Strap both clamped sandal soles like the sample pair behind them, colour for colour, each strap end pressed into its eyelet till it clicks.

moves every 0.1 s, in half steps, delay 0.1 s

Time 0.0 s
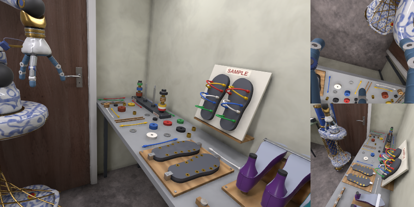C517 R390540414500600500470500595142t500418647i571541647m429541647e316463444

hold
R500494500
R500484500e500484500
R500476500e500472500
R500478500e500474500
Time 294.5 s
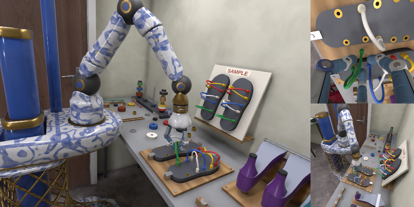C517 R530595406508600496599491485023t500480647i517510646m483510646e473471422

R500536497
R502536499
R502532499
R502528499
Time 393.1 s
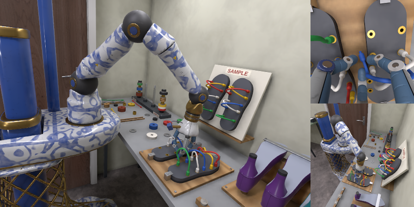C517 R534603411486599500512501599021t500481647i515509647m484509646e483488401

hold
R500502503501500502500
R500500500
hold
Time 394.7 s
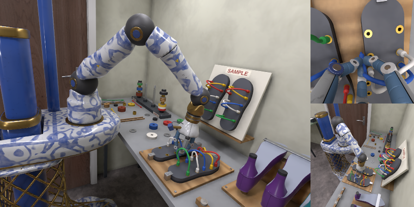C517 R534604412483599501512501599003t500493648i509504649m490505649e485489401

Rm511494494
hold
hold
hold
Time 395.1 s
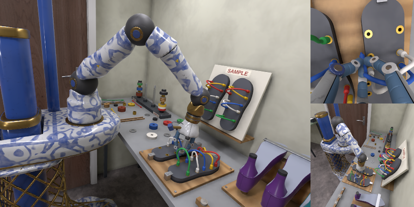C517 R534605412483599501512501599002t500495647i509506648m490506648e485489401

R500494500
R498470501
R497442503502494499500
R491434508506480495500t500508496i488492493m511493494
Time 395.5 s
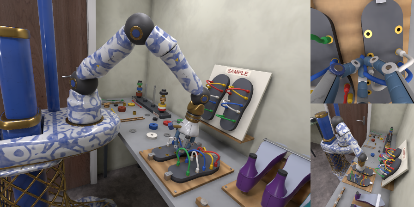C517 R534602412483599501512501599001t500495647i509506648m491506648e484488401

R487442513508466491500t500509495i487492492m512492493
R484466515510462490500t500510495i486491492m513492492
R484488515511462491500t500511494i485490491m514491491e472486482
R488510510509468492500i484490490m515491491e485500479
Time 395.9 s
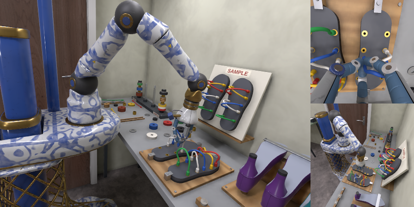C517 R532591414488599503492497600001t500495647i508506648m491506648e475480401

R492522506506478492500t500507496i490493494m510494494e496506483
R495518504503488497500t500508496i489492493m511493494
R498506501502496499500t500507496i490493494m510494494
hold
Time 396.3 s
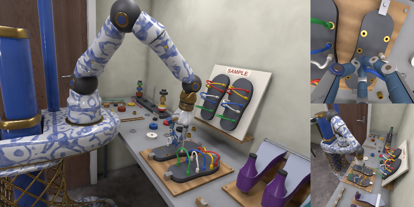C517 R530594416492600506475493597001t500495647i508506648m491505648e473481398

hold
R498506494496500495500
R496512488494500492500
R495514484492502491500
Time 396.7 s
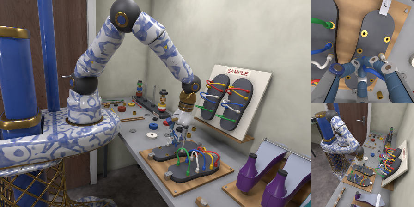C517 R530594415494600505475493597001t500495647i508506648m491505648e473480398

R496514485491502492500
R499514493493500495500
R503512500497500497500
R503512503
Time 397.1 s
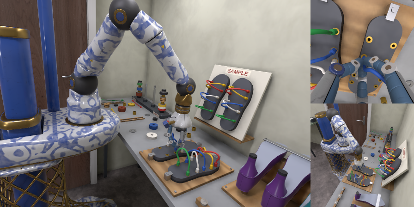C517 R529597413499600500475500597001t500495647i508506648m491505648e472479400

R503514503
R503516503
R501516502
R501518502
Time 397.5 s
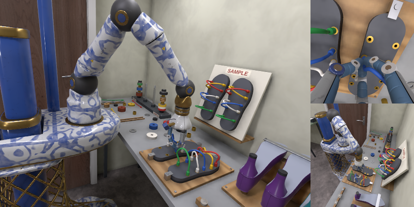C517 R530599413500600500476500597001t500495647i508506648m491505648e473480400

R501518504
R503516503
hold
hold
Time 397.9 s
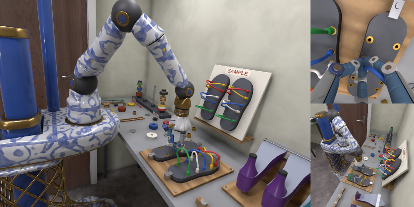C517 R530600413501600500475500597001t500495647i508506648m491505648e474480400

R501512502m510494495
Rt500507497
Rt500503498i494495496m506496496
R501510504t500495499i501499498m500500498
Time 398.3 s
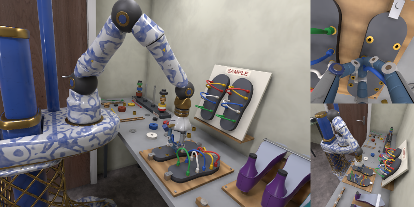C517 R530600413501600500475500597001t500495647i508506648m491505648e474480400

R501504507t500490500i505502499m496502499
R499500508t500489500i505503499m495504500
Ri505504500m494505501
Rt500497500i503503500m494504501
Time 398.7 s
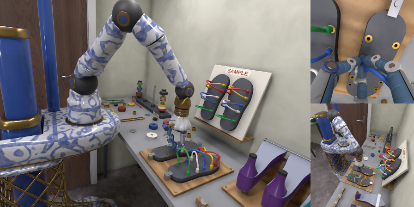C517 R530600415500600500475500597010t500486646i512506646m490506646e474480400

Ri501501500m494503501
hold
Rt500501500
Rm496500501
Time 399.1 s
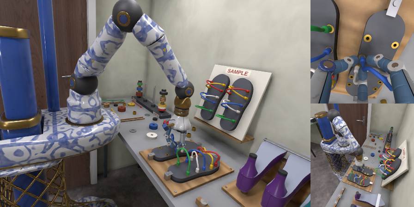C517 R530600415500600500475500597017t500483647i515508646m486509646e474480401

Rm496500501
R501500502t500505500i496498500m502498501
R501500504
R501502504t500505500i496498500m503498500
Ri496498500m504497500
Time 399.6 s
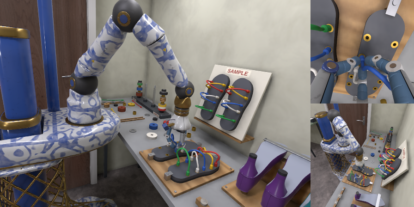C517 R530600415500600500476500597010t500488646i512507647m488507646e474480401

R502504499t500503499i495497498m504497498
R500508497t500501500i500499500m499500501
R500514497t500502499i498498499m500499500
R502518499t500505497i493496496m505496497
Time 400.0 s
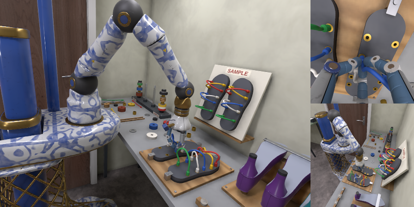C517 R530601415500600500475500597005t500490646i510506646m492506646e475480401

R502530499m505496497
R502544499t500504498
R502542499500500503500
Ri493496498
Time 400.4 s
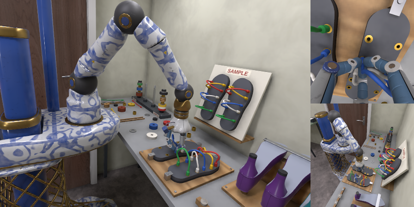C517 R530603415501600500475500597004t500491645i510506645m493505644e476481401

hold
hold
R500516500500500503500m503497499
R501496502t500500501i497498500m500499501
R501468502500500500500t500494501i503502501m495502501
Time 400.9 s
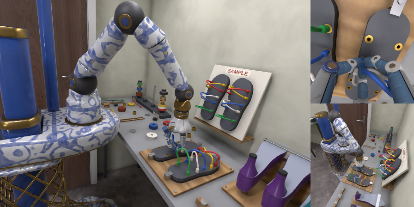C517 R530603415500600499475501597004t500491645i509505645m493506644e476482401

R500440503t500492501i506504501m492504502
R492412512499500498500t500492501i507504501m491504502
R480404526496498498500i505503501
R461418550492494494500t500499500m498501500
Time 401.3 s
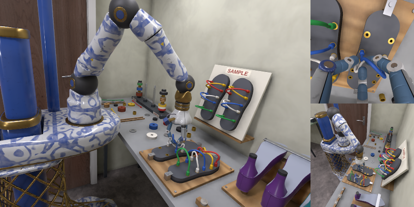C517 R530592416501600499475501597017t500483647i514508646m486509646e470476403

R442440571488490492500
R432466584487488490500
R428484589487490490500
R427494591488490492500
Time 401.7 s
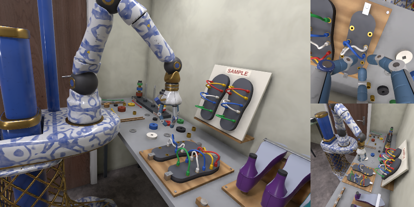C517 R519579429507599491469510595021t500482647i516510647m484509646e455464417

R425496592488490492500
R427498591489492493500
R427500591491492495500
R428502592491492495500
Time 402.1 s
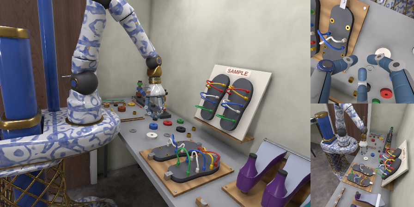C517 R504578447515597483464522591021t500482647i516510647m484509646e444460430

R427502591491492495500
R427502591491494495500e520504518
R427502591492494496500
R430502591492494496500
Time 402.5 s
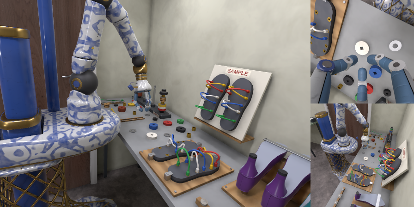C517 R489578465521595476461531587021t500482647i517510647m484509646e442459436

R427502594490492498500
R428502592489492496500
R427502591489492496500
R426502589489494496500
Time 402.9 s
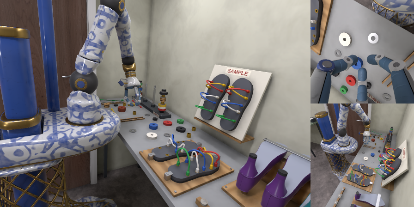C517 R475578484526592470458539582021t500482647i517510647m484509646e454463445

R426502589488494495500e538550600
R428504589486492493500e525558609
R428506589485490494500
R426510589482490494500
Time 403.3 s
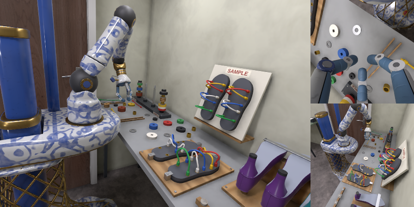C517 R460578503532587463456548576021t500482647i517510647m484509646e461473465

R429518587481490492500
R435540579478488489500
R444562567476486489500
R461580544478488492500e460602590
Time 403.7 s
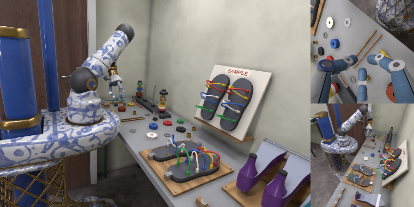C517 R446582521540579453454561564021t500482647i517510647m484509646e456490490

R481590524485492494500e475592564
R495582507492494496500
R498564501
R500536500
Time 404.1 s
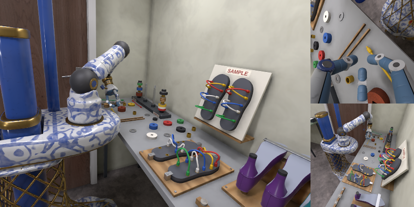C517 R441598527546570446454571553021t500482647i517510647m484509646e449509505

hold
hold
hold
R506510492501500502500
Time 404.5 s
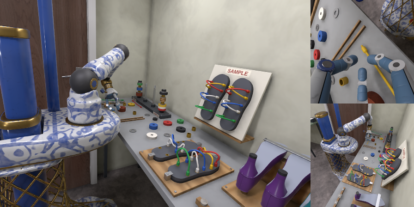C517 R441603527547570446453571553021t500482647i517510647m484509646e449511506

R510522484
R515528480500498500500
R513530481
R512528483501498502500
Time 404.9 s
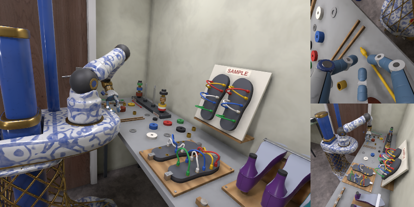C517 R443607525547571447453571553021t500482647i517510647m484509646e451512506

R508524488
R505514493
hold
hold
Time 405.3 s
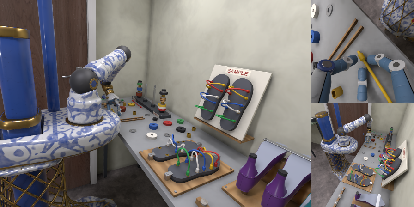C517 R444612522547571448452570553021t500482647i516509647m484509646e452513506

R502502499t500503500i498499500m501499500
R500504500t500505500i496498500m503498500
R500504500t500505500i496498500
R500504500t500505500i496499500m503499501
Rt500505500i496499500m503499501
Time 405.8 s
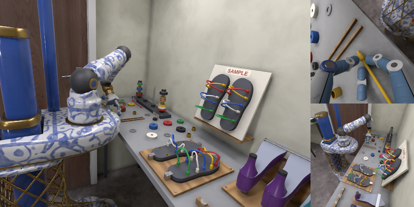C517 R444612522547571448452570553013t500486647i514507646m486507646e452514506

Rt500505500i496499501m504499501
R502502499t500505500i496499500m504499500
R502498499t500505500i496498500m505499500
R502474499t500505500i495498500m505498500
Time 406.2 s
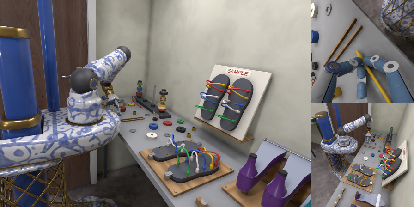C517 R444612522547571448452570553004t500492647i510504647m490504647e452514506

R502444496t500500499i494498500m506498500e510464481
R506414492503500500500t500499499i493497499m507497499
R514402489505504503500i492496498m508496498
R526400478509512508500t500502499i494498497m506498497
